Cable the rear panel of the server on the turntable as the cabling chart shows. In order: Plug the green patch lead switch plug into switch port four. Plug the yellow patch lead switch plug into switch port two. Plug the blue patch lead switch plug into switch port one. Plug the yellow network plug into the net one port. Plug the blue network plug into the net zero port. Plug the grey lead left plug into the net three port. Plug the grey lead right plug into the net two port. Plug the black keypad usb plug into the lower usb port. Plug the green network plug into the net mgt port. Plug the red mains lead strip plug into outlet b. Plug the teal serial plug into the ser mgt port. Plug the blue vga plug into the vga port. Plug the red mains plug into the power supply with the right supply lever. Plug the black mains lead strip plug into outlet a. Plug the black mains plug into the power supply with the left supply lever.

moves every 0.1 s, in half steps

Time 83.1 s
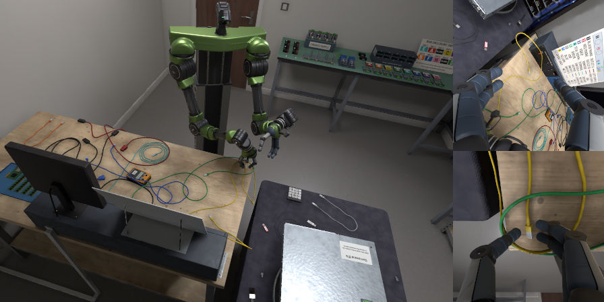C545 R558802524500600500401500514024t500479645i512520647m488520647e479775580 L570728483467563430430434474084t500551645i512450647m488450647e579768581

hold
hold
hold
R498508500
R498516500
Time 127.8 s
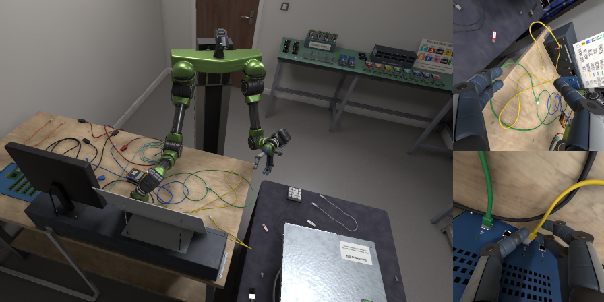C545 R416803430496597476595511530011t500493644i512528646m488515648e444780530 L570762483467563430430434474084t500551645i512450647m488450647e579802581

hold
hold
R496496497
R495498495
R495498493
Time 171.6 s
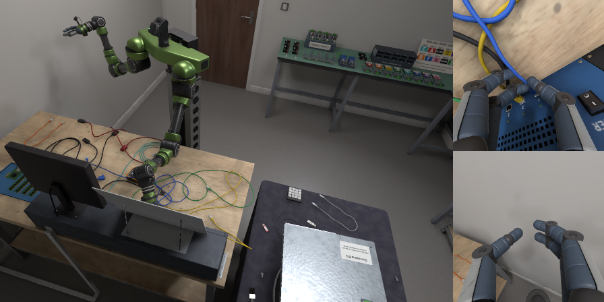C545 R237701719405526483483500598018t500482645i512517647m488517647e308767727 L428803431494597477558484420006t500506645i512472647m488495643e439784535

Lt500505498m500520488
Lt500505499m500519488
Lt500504501m500519489
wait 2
L503494494
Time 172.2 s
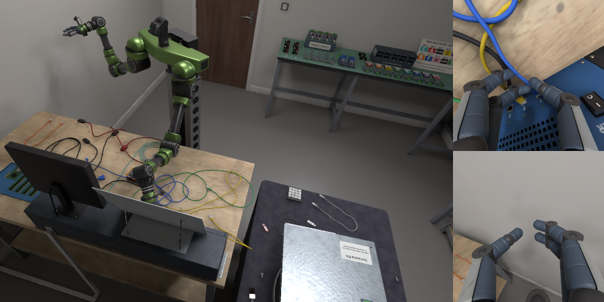C545 R237701719405526483483500598018t500482645i512517647m488517647e308767727 L427803431494597477558485420007t500509643i512472647m488498642e439784535

L504494500
L504496503
L505496505
L505496505t500501502m500501500
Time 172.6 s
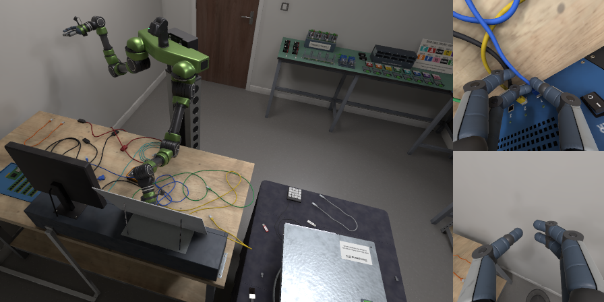C545 R237701718405527483483500598018t500482645i512517647m488517647e308767727 L427803432494597476558484420008t500511644i512472647m488499642e439785536

Lt500500502
L504496503m500501499
Lt500500501
Lt500500501m500502498
hold
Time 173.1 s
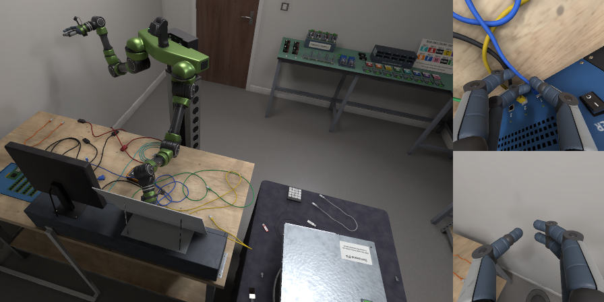C545 R237701718405527483483500598018t500482645i512517647m488517647e308767727 L428803432494597476558484420008t500510645i512472647m488497643e439786537

hold
Lt500509500i500512500m500484504
Lt500510499m500481504
Lt500510499m500481504
Lt500502500i500506499m500495501
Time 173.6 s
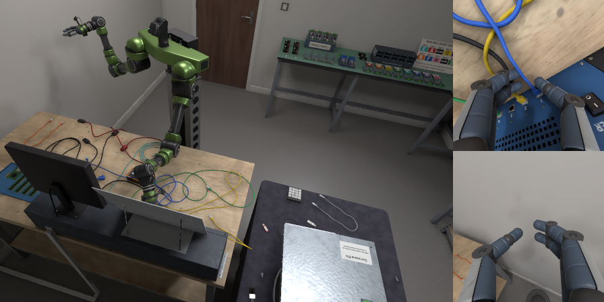C545 R237701719405526483483500598018t500482645i512517647m488517647e308767727 L428803432494597476558484420022t500519645i512481647m488481647e439786537

Lt500499500i500505499m500502500
Lt500497500m500504499
L504498501i500504499
L505494507m500502500
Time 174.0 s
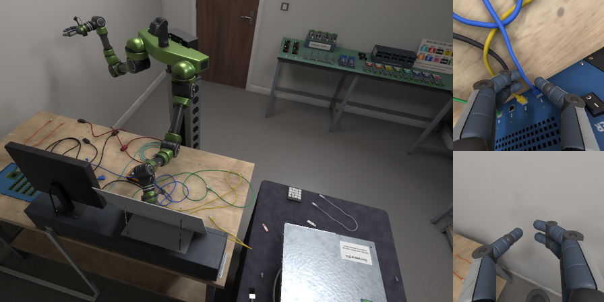C545 R237701718405526483483500598018t500482645i512517647m488517647e308767727 L428803432494597476558484420018t500518645i512483647m488482646e439786537

L506488515
L509484523
L510462533
L513430543
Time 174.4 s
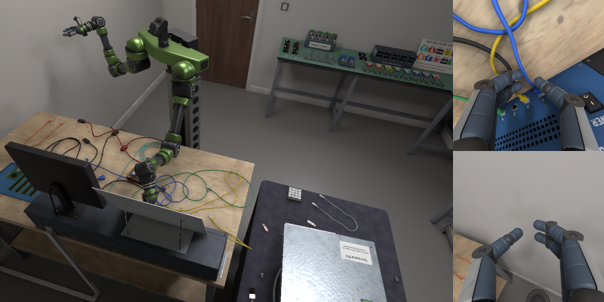C545 R237701718405527483483500598018t500482645i512517647m488517647e308767727 L428800435494597476558484420016t500518645i512485647m488483647e439787538

L516402550
L517386554i500499500
L514400547
L508434531
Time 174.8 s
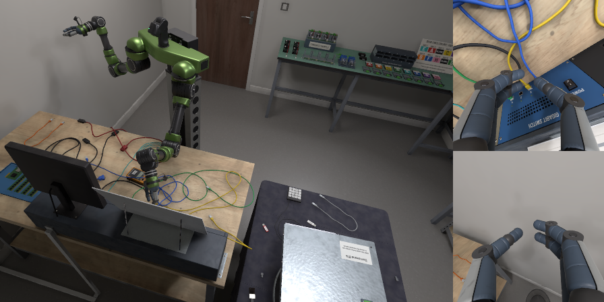C545 R237701719405526483483500598018t500482645i512517647m488517647e308767727 L431785443494597475558483421016t500518645i512485646m488484647e439786537

Li500499500
L503488506i500499500
hold
hold
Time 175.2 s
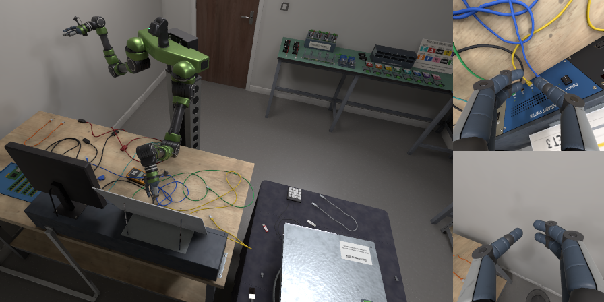C545 R237701718405526483483500598018t500482645i512517647m488517647e308767727 L431781445494597476558484420017t500518645i512484646m488484647e439786536

hold
Lt500503501i500497501m500497500
Lt500517505i500483505m500483504
Lt500533505i500466504m500463504
Lt500544501i500452500m500456501
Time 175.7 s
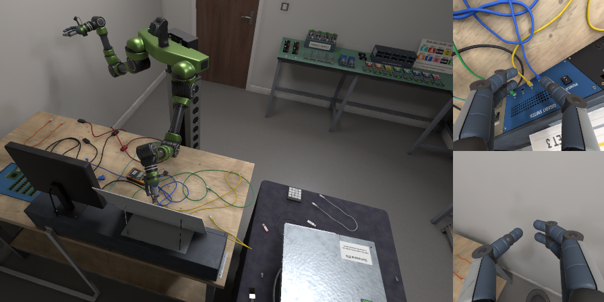C545 R237701718405526483483500598018t500482645i512517647m488517647e308767727 L431781445494597476558484420050t500534650i512468651m488467651e439785536

Lt500540496i500461496m500459496
Lt500526495i500474495m500475495
hold
hold
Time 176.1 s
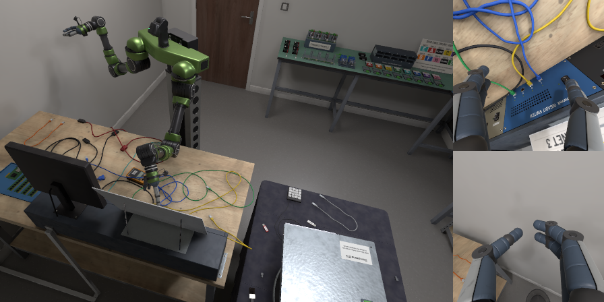C545 R237701718405526483483500598018t500482645i512517647m488517647e308767727 L431781445494597476558484420126t500573646i512427647m488427647e439785536

hold
L523498493499490508500t500492500i500508500m500508500
L544494484498476516500t500489500i500512500m500512500
L568490478494458531500t500490499i500511499m500511499
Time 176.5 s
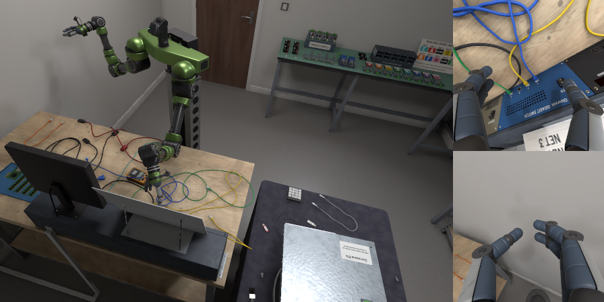C545 R237701718405527483483500598018t500482645i512517647m488517647e308767727 L434780444491596475564486425112t500565646i512436647m488436647e441785536

L581488472489442544500t500490499i500510499m500510499
L591486469486430552500t500490500i500511500m500511500
L599484468485426556500t500489500i500512500m500512500
L601480465483424559500t500489500i500512500m500512500
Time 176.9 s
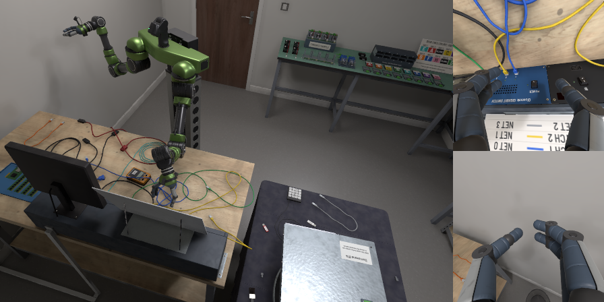C545 R237700718405526483483500598018t500482645i512517647m488517647e308767727 L447778438476589462588504453086t500553646i512450647m488450647e449784533

L601480465481426559500t500489498i500512495m500512495
L597480468481426561500t500489493i500512490m500512490
L595478468479428561500t500488487i500513485m500513485
L591478471479428561500t500488486i500511489m500511489
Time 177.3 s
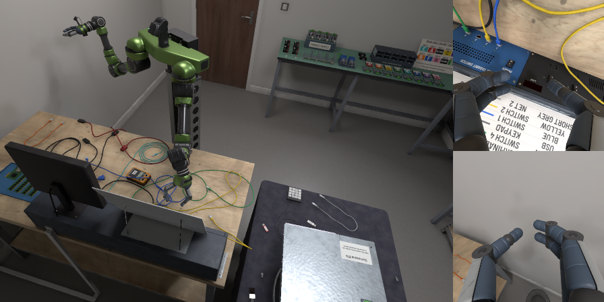C545 R237700718405526483483500598018t500482645i512517647m488517647e308767727 L462775433468575442594531489053t500538636i512467634m488467634e458783532

L589478471480428563500t500489491i500510494m500510494
L583480474480430565500t500489496i500510498m500510498
L580482476480430565500t500490498i500506499m500506499
L576486479482432567500t500494499i500506499m500506499
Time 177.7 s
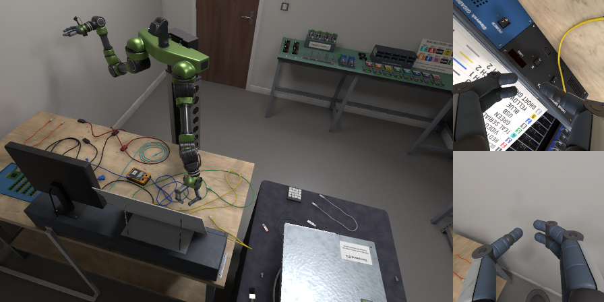C545 R237700718405526483483500598018t500482645i512517647m488517647e308767727 L475771428471556422576562517030t500524630i512477631m488477631e466783533

L572490481484432568500t500499500i500501500m500501500
L568494481486432568500t500495497i500505498m500505498
L565498484488432570500t500498500i500502500m500502500
L561504484492434569500t500493497i500505498m500505498
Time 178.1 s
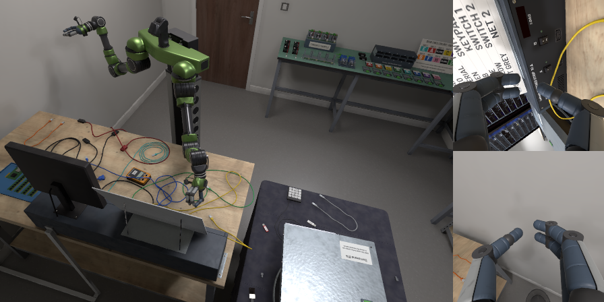C545 R237700718405526483483500598018t500482645i512517647m488517647e308767727 L485770424484541410538586533023t500521628i512480630m488481630e471784535

L559510487495434571500t500500501i500500501m500500501
L555516487499434573500m500499501
L553522489503434572500
L549528492507434572500t500501501
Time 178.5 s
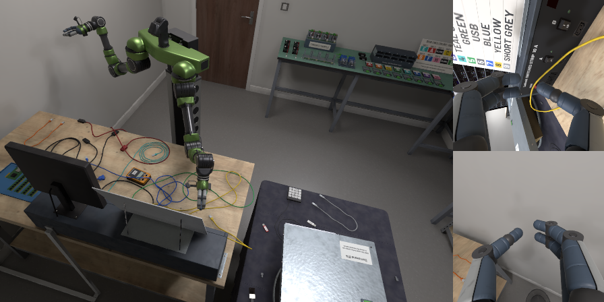C545 R237700718405526483483500598018t500482645i512517647m488517647e308767727 L494772422502538408490592538023t500521629i512481630m488481630e474783535

L546534494511434571500
L542538497515434571500
L538542501519434570500
L533546504522436568500
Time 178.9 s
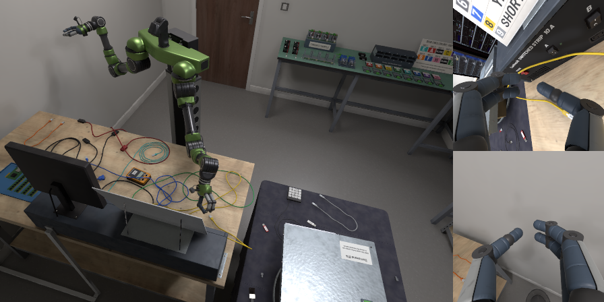C545 R237700718405526483483500598018t500482645i512517647m488517647e308767727 L501779421518549415444576532023t500521629i512481630m488480630e477781534

L529548508526436567500
L526548511530436565500
L522548515534434564500
L518544518538434562500
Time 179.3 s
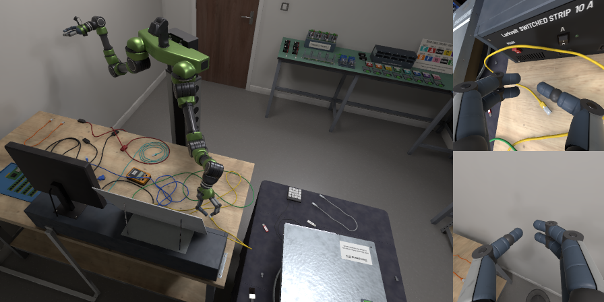C545 R237700718405526483483500598018t500482645i512517647m488517647e308767727 L505787423524569432413546516023t500521629i512481630m488480630e480777532

L513542523542434559500
L511536527543436557500
L508532531545436557500
L504522534549436554500
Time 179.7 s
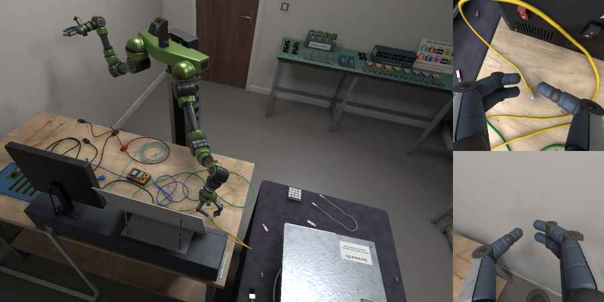C545 R237700718405526483483500598018t500482645i512517647m488517647e308767727 L507794428518589459402516490023t500521629i512481630m488480630e484771528

L502516534551436552500
L500510532555436550500
L500506530552438546500
L499500528540452533500
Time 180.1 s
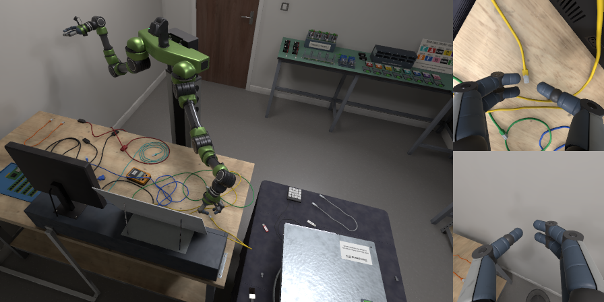C545 R237700718405526483483500598018t500482645i512517647m488517647e308767727 L506796433502599490409497459023t500521629i512481630m488480630e488760524

L497498527525470521500
hold
L499498512
hold
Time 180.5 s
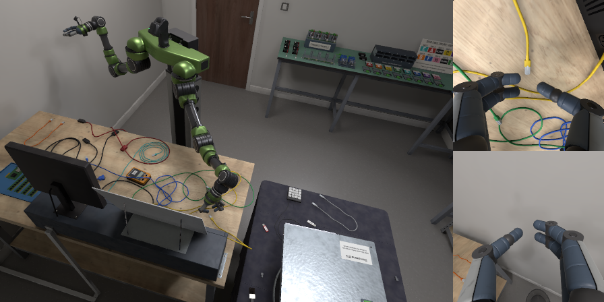C545 R237700718405526483483500598018t500482645i512517647m488517647e308767727 L506796436496600498414495450023t500521629i512481630m488480630e489758524

hold
hold
L502518500500496500500
L502538498500492500500
L502558498500488500500
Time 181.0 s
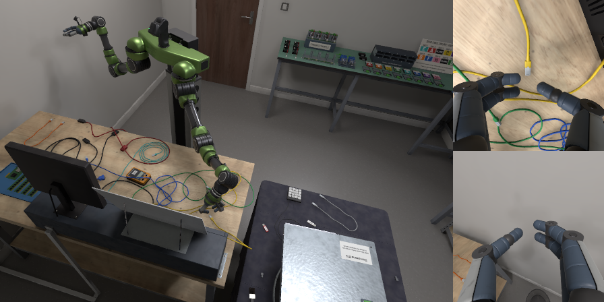C545 R237700718405526483483500598018t500482645i512517647m488517647e308767727 L506798436496600498414495449023t500521629i512481630m488480630e489759524

L502564498500488500500
L502556500
L502542500
L502530502498498500500
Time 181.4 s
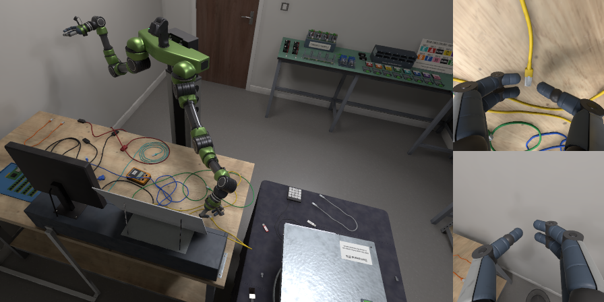C545 R237700718405526483483500598018t500482645i512517647m488517647e308767727 L506807435496600498417495444023t500521629i512481630m488480630e489762525

L500524502
L500518502
L500514502
hold
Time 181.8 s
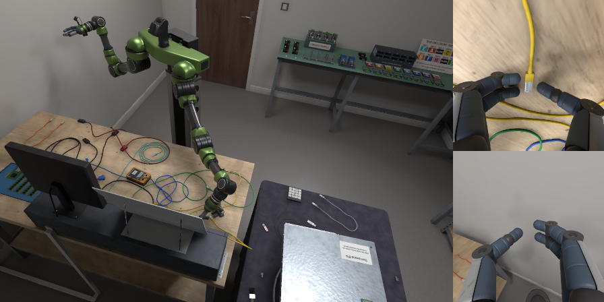C545 R237700718405526483483500598018t500482645i512517647m488517647e308767727 L506811435496600497417495444023t500521629i512481630m488480630e489763526

hold
hold
Lt500495500i500504500m500505500
hold
Lt500495500i500504500
